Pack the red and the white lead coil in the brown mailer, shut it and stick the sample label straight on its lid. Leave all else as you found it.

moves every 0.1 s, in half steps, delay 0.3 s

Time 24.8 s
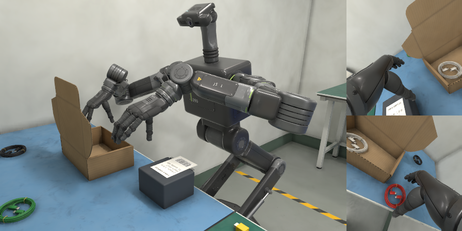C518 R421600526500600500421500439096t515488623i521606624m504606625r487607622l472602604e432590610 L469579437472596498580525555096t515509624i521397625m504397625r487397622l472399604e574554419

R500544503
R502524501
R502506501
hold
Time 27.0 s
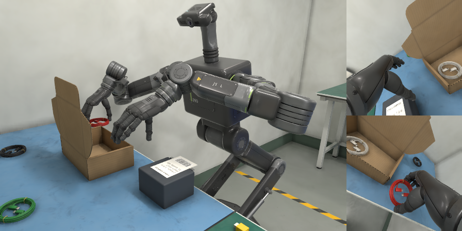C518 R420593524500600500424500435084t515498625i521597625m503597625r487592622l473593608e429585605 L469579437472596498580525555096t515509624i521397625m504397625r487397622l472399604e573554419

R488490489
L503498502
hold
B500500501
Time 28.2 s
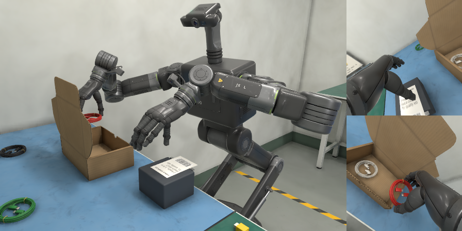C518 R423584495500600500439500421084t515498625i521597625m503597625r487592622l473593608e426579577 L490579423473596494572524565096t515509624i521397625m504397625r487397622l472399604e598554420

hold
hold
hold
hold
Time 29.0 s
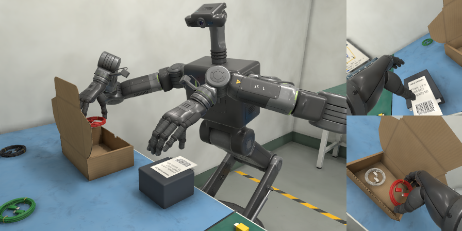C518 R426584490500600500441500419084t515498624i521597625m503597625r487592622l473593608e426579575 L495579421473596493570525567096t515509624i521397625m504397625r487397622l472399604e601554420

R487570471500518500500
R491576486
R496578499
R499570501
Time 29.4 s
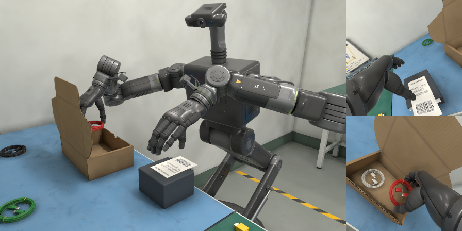C518 R424591486500600500433500426084t515498624i521597625m503597625r487592622l473593608e428583572 L495579421473596493570525567096t515509624i521397625m504397625r487397622l472399604e601554420

R501556501
R501542501
R500522503
hold
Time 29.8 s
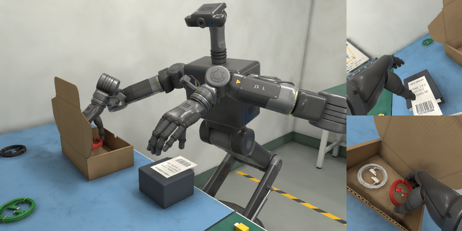C518 R423606485500600500433500426084t515498624i521597625m503597625r487592622l473593608e430589575 L495579421473596493570525567096t515509624i521397625m504397625r487397622l472399604e601554420

hold
hold
R503498500t499509501i500494501m501497500r500499500
Rt500499500i500500501m500499500r500500501
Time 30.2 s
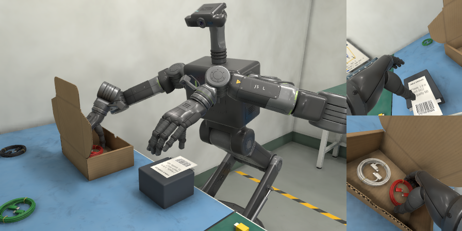C518 R423612485500600500433500426084t515498624i521597625m503597625r487592622l473593608e431592577 L495579421473596493570525567096t515509624i521397625m504397625r487397622l472399604e601554420

Ri500501500m500501500r500501500l500501500
R501494501t500499500i500502500m500502500r500502500l500502499
R501474501t500499500m500503500r500503500l500503499
R501454504t500498500i500503500m500503500r500503500l500504498
R501446504t500496500i500504500m500504500r500509500l499507497
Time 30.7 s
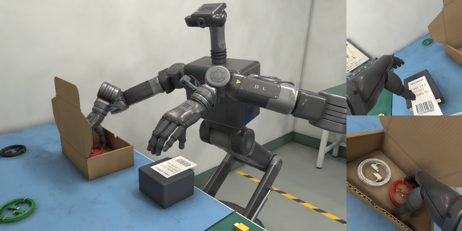C518 R423612485500600500433500426088t515495624i521598625m503598625r487593622l473593608e431592577 L495579421473596493570525567096t515509624i521397625m504397625r487397622l472399604e601554420

R501448504l499507497
R501466504m501501500l499507497
hold
R501498501
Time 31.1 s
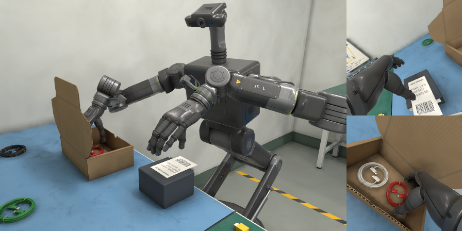C518 R423604485500600500433500426094t515493624i521602625m503602625r487598622l473595607e429589575 L495579421473596493570525567096t515509624i521397625m504397625r487397622l472399604e601554420

hold
hold
Re506514491
Re517534480
Re524548473
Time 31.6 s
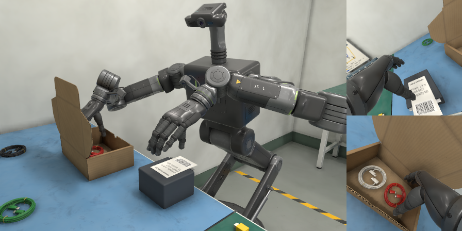C518 R423600485500600500433500426096t515491624i521603625m504603625r487603622l472602603e429587574 L495579421473596493570525567096t515509624i521397625m504397625r487397622l472399604e601554420

Re528548468
Re528544468
hold
hold
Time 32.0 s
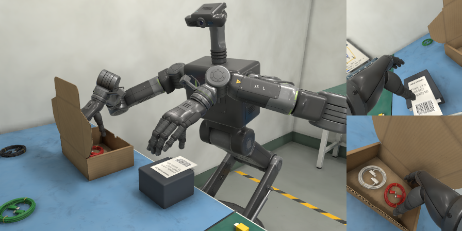C518 R423600485500600500433500426096t515491624i521603625m504603625r487603622l472602603e432593571 L495579421473596493570525567096t515509624i521397625m504397625r487397622l472399604e601554420

hold
hold
R504458504487500510500t500506500i500495500m500494500r501496500l500498501 L468500530502512510500t500493500i500507500m500506500r500506500l500505502
R507420507476500522500l500494503 L436504560505526518500t500487500i500512500m500512500r500511500l500509504
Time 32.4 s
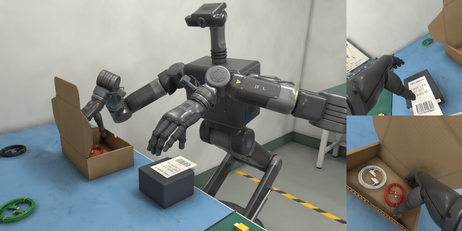C518 R423600485500600500433500426096t515491624i521603625m504603625r487603622l472602603e435599567 L495579421473596493570525567096t515509624i521397625m504397625r487397622l472399604e601554420

R506402508471500527500t500505500i500495500m500494500r500496500 L418506576505532524500t500487500i500512500m500513500r500512500l500511504
R504408504469500526500t500503500m500498500r500496500l500498501 L419506572506530525500t500488500i500512500m500512500r500512500l500511502
R501408499469500526500t500511501i500494501m500496500l500499500 L419510572506528525500t500487500i500513500m500512500r500512500l500511500e446530495
R498412493471500525500t500501500i500499500m500499500 L419512575507524527500t500488500i500512500m500512500r500512500l499506499e441534498
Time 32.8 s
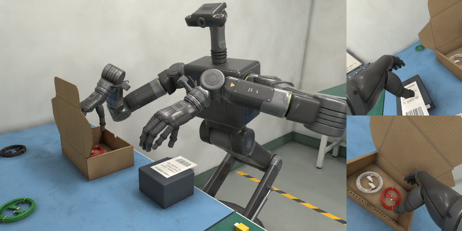C518 R424590486490599489433485427086t515497624i521598625m504598625r488599622l472598605e434597568 L486579429465594499575529559078t515499624i521407625m504406625r488405622l473408608e597555419

R497414492472498526500t500497500 L419516575507520527500t500496500i500501500m500501500r500506500l499500498e435546501
R496414490471498527500l501498501 L423518570509516528500t501484498i500507499m500503499r500505500l499500499e438558507
R496416490469498526500 L437526559506512523500t500498500i500503500m500504500
R494418486469498526500 L457532542504508515500t500493499i500506500m500504500
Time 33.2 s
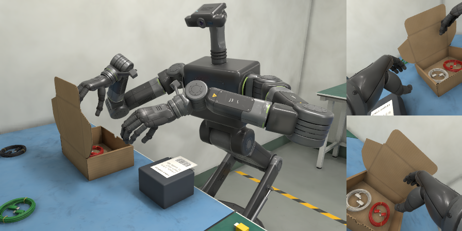C518 R423571484472591469439458433077t515502625i521594626m504595625r488596622l472596606e432594568 L468582444449585511579541546048t515485624i521422625m504421625r488421622l473422610e585562418

R481426476475500523500l500501500 L478536523503504508500t499505501i500499501m500503501
R463440464480500517500 L492534511i500499500
R445474450l500502499 L499520504m500501500
R436510446500500500500l500501500
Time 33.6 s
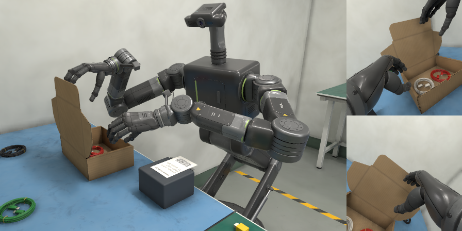C518 R419552480455574449451432445082t515498625i521596625m504595625r488596622l473595607e431591566 L455589456439577520576549542038t515478624i521426625m504424625r488424622l472422609e573575421

R440536453506500494500
R453544463 Lt499503500
R479540482493500507500 Lt499504500
R501528499480500517500
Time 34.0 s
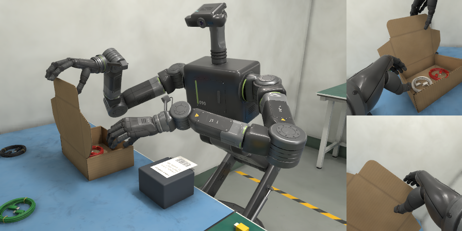C518 R408550470453571447453430447082t515498625i521596625m504595625r488596622l473596607e431590563 L455591456439576520576550542040t515479624i521425625m504425625r488424622l472422609e573578421

R514514508473500522500
R516508510472500523500t500501500l500499501 Lt499505500
R516510507471500525500 Lt499505501
R514514505471500525500
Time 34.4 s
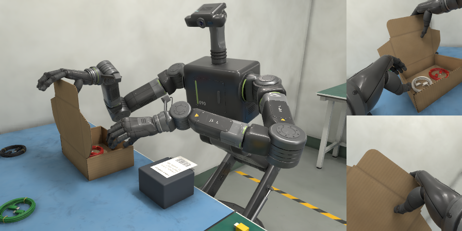C518 R404557467449564442458423452083t515497625i521596625m504595625r488596622l472597606e434596564 L455591456439577520576550542040t515480624i521425625m504425625r488424622l472422609e573577421

R514524505469500523500t501504500 Lt499506501
R514534505468500525500t502505500e572584512
R513552504472500520500l500497501
R509562503476500516500t501500500 L500502500t499507500
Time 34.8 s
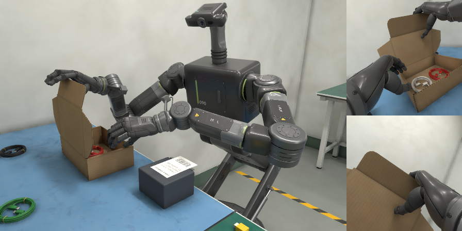C518 R408556469438537431476407471084t514497624i521596625m504595625r488596622l472598606e443611571 L455591457439576520576550542040t515480624i521425625m504425625r488424622l472422609e573578421

R499560496483500509500t500498500
R493550490490500504500 Lt499507500
R491530492l499501500 Lt499507501
hold
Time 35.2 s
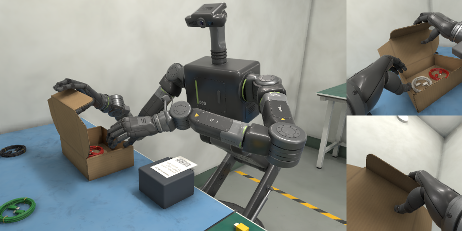C518 R410565470435519426489402485081t515499624i521596625m504595625r488596622l473593608e459626571 L455591456439576520576550542041t515480624i521425625m504425625r488424622l472422609e573577421

R499502499l499503499 Lt498507501
Rl500504498 Lt498508501
R501496501500500497500t500505500i500497500m500497500r500498500l501500500
R509470511506500491500t500510500i500492500m500491500r500493500l500499500 Lt498508500
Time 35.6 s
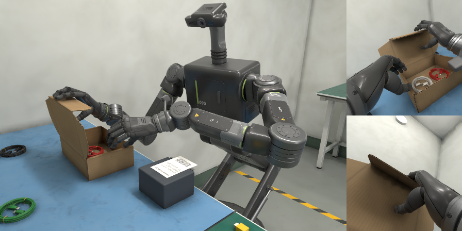C518 R409569469435517426490401487082t515498624i521596625m504595625r488596622l472594607e464629569 L455591456439576520576550542041t516481624i521425625m504425625r488424622l472422609e573577421

R514444522514500486500t500514500i500488500m500488500r500489500
R508434532521500481500t500513500i500488500m500488500r500489500
R494446538525498477500t500511500i500488500m500489500r500489500 L503498500
R474468550525494474500t500504500i500498500m500499500r500493500l500499500e419406561 L508476486496498499500
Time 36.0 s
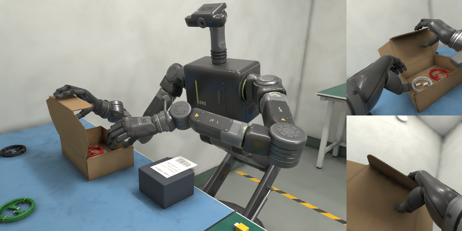C518 R410565470435521427486402484069t515505624i521590625m504589625r488591622l473593608e461627571 L455591456439576520576550542041t516481625i521425625m504425625r488424622l472422609e573577421

R458486560525492471500t501517497i500492499m500496499r500494500l500499501e435408582 L512450467493496496500t497508500
R449498564524492470500t500499500i500497500m500498500r500498500l499499500e453414588 L512440442490492496500t499499500
R446502564522492471500t500502500i500497500m500498500r500498500l499494500 L507448418489490495500t501495500
R440508562522492471500t499494501i500501500m500499500l499491500 L504456404490490493500t502494500
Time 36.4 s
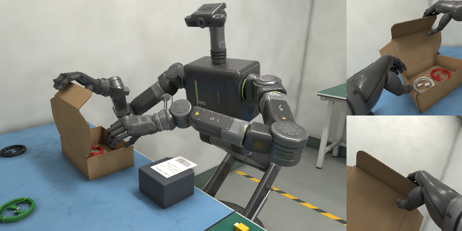C518 R405558481444548432468412465043t515520624i521578625m504579625r488578622l473589609e438604585 L456586453439578517576550542048t514488624i521425625m504425625r488424622l472422609e574573420

R436510555521492470500m500499500 L501460401490490493500
R430514552518492467500l500495500 L482464407489490495500e490458499
R429520545516492469500 L456468419490492496500t500499500e460462503
R424530518515492470500 L431474433493494496500e432470510
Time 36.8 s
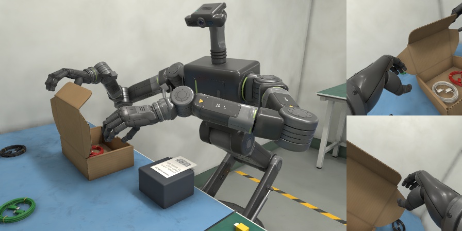C518 R393561494460568439453428450041t515519624i521575625m504576625r488576622l472580609e433588602 L456577434442581507575550543043t515483624i521425625m504425625r488424622l472422609e578563419

R429536484512492473500 L416482449494494497500e417480517
R455536451508494483500 L416490472494496500500
R485526441504498493500 L429492495493498502500
R516514460 L466498520494496503500
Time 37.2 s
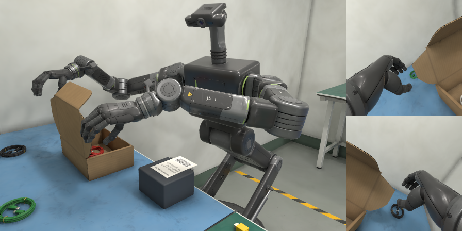C518 R380566499478580444443443441042t515519624i521575625m504576625r488576622l472578609e431581604 L445572420445583500575550544043t515482624i521425625m504425625r488424622l472422609e570557420

R537504491500506500500 L501500537497492503500
R547500515500516500500 L526502542500484500500
R550500523500526500500 L535500542500474500500
R551500522499528501500 L535502545501472501500
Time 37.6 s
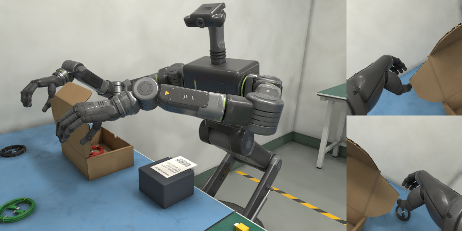C518 R377572490484583447441449438042t515519624i521576625m504576625r488576622l472578609e429583593 L433572420444583496574551544042t515482624i521425625m504425625r488424622l472422609e557556423

R555502518497526500500 L529502550501476501500t503500500e487502504
R557502505t506499501 L519502555501486501500t506500500e483496506
R555502492t509499501 L508502555t509500501
R546506481499496496500t509499501 L495506548503502503500t509500501
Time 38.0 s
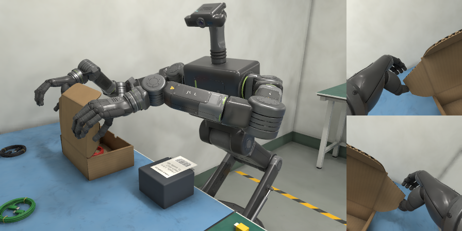C518 R388572496473582450430448451042t508519623i521575625m504576625r488576622l472578609e431585599 L441572429446583485563552558042t509481624i521425625m504425625r488424622l472422609e557558423

R539506471494490494500t508499501 L484508543507510504500t507500500
R526506473490482490500 L479508530513518507500t506500500
R518502479487476487500 L482504519516526510500
R510502484486472486500 L489502509516528510500t503500500
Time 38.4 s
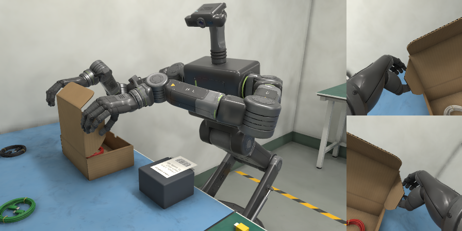C518 R396573494475582449429448452043t515518624i521575625m504576625r488576622l472578609e431587598 L441573438444582486562552558042t515482624i521425625m504425625r488424622l472422609e555558424

R505500489487470487500t503501500 L492502506516530510500t502500500
R504500490488470486500t502501500 L492502506517530511500e520504494
R504500490487470485500t502502500 L494502506519530510500t501499500e517498494
R511502494488472486500i500498501 L500502508516528510500
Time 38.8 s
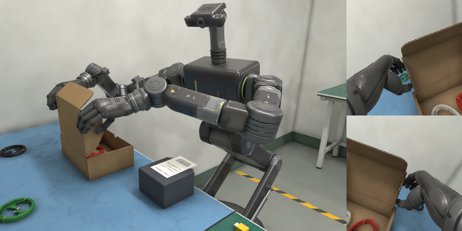C518 R400574489494578438435450443044t517517625i521576625m504576625r488576622l472578609e432588600 L437574442439579508571550550043t517483624i521424625m504425625r488424622l472422609e558563423

R520506500489474489500t501503500 L506506517513528510500
R528510508489480497500i500499500 L516510524506520511500t501499500
R536518515489488503500t501502499 L525516529500510511500
R540524519490496507500e519506544 L529524531496504510500t501499501
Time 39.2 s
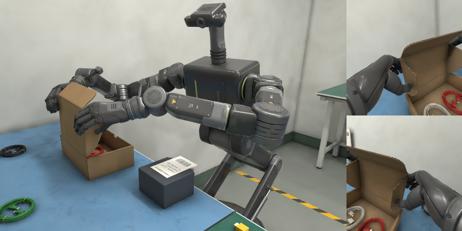C518 R402575488515573433443451434043t516517625i521575626m504576625r488576622l472578609e433588601 L436575445438573530577549540043t516482624i521425625m504425625r488424622l472422609e561562422

R536528521492498509500 L529530528493502510500
R531534519492500511500 L527536524490500513500
R527538515492500511500 L523540519490500513500
R521542512490500513500i500497500 L519544515490500513500
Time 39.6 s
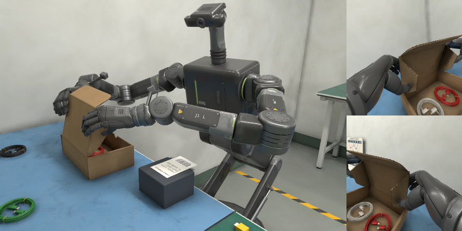C518 R408579491516568429449444435042t515519624i521577626m504576625r488576622l472578609e436590607 L441578450435569532576555535043t515482625i521424625m504425625r488424622l472422609e565568421

R516542510490500513500 L516542512489498511500t502500500i500503500
R510526504t501499501 L510528507493498507500
R504510501i500497499 Lt501500499
R503502500500500500500i500497499 Lt501500499i499503500
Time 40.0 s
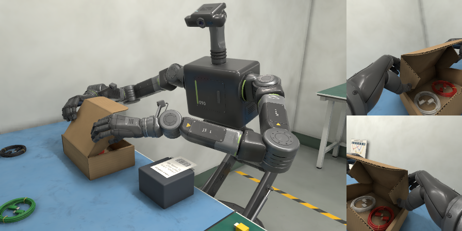C518 R413588494510564424455435439042t516519624i521577626m504576625r488576622l472578609e442592617 L445587454428564527570565530042t515481625i521423625m504425625r488424622l472422609e571586424

R503500500
Li499503500
R500498500 L504498496
R493498507i499497500 L514494486
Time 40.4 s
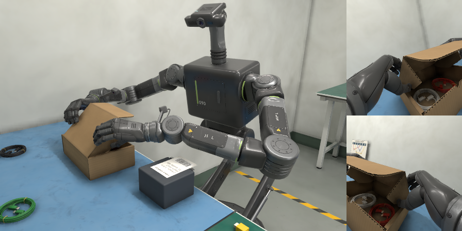C518 R413589494509563423455434440043t515518625i521576625m504576625r488576622l472578609e442593618 L445589454427564526569566530043t515482624i521424626m504424625r488424622l472422609e571588425

R489500514 L527482478
R490508510t500501500i499496500 L539450485500496494500i500504499e529446478
R496514504 L548420502500492489500e525424474
R499512501 L553402512500486483500i501499500e519412477
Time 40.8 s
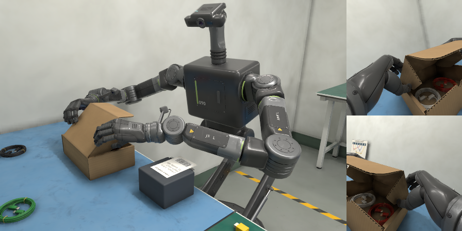C518 R411589496509564423455434440043t516518625i521576625m504576625r488576622l472578609e443592619 L448588451428564526569566530043t515482624i520425626m504425625r488424622l472422609e574586424

Ri500494499m499499500 L550404523497484480500t499500500i501497500e504414484
L533420541491480480500e473422493
Rt498499499i500493499m499498500 L515438556484478479500
Rt497498499i500492499 L495458571480476478500
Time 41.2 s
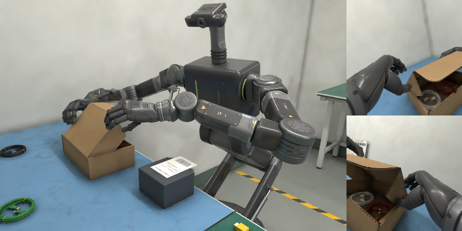C518 R410590496509563423455433440043t517520625i521578626m504577625r488576622l472578609e443592619 L458570453433571519572559536042t516482624i521426625m504425625r488424622l472422609e578570419

L481470579477476481500
Rt497498500m501498500 L460486587477478483500e365436550
Rt498499500i499496499m501499500r500498500l500498500 L443494593480482486500e361440569
Rt499504500r500495500l500495500 L435500596484486488500e368450584
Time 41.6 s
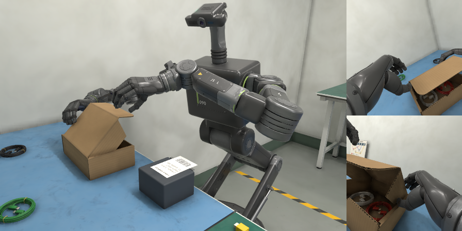C518 R410590496509563423455433440042t517520624i522577625m503575625r488576622l472578609e443593619 L459561466442582499574553541042t515482624i521425625m504425625r488424622l472422609e560555422

R503506500t499508499i499494499m500498499 L432502593486488489500e383460592
L431502592484488490500e394460603
Rt500504500i500494500m500498500 L439504583487490493500e418452599
Rt501500500i500495500l500499500 L465500550493494496500e456460566
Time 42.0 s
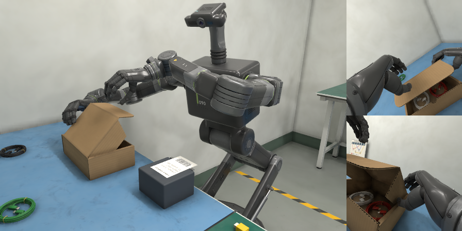C518 R410591497509563423455434440038t516523623i521578625m504575625r488572622l472574609e443592619 L445561485452586482574551543042t515482624i521425625m504425625r488424622l472422609e533544439

Rt500498501i500496500m500499500 L490498516
Rt500496501
Rt500496501i499497500
Rt501496501
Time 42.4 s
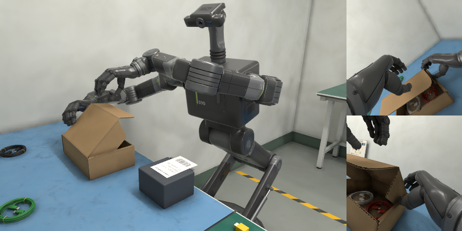C518 R410591497509563423455433440036t515526623i522578625m504575625r488571622l472573609e443593619 L437562496456586474574551543042t515482624i521425625m504425625r488424622l472422609e522538453

R506502500500498500500t501495501
Ri500498500 L506510503499500501500e500500500
L510530504497500506500e500500500
L510544501496500507500
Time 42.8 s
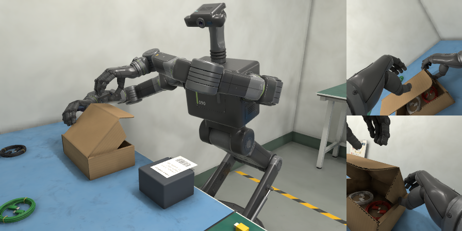C518 R410591497509563423455433440037t514525624i521578626m504575625r488571622l472572609e443593619 L437562496456586474574551543042t515482624i521425625m504425625r488424622l472422609e522537453

L508550500497500506500
L501548496
Rm500500501 L491546492499500501500
L483540483
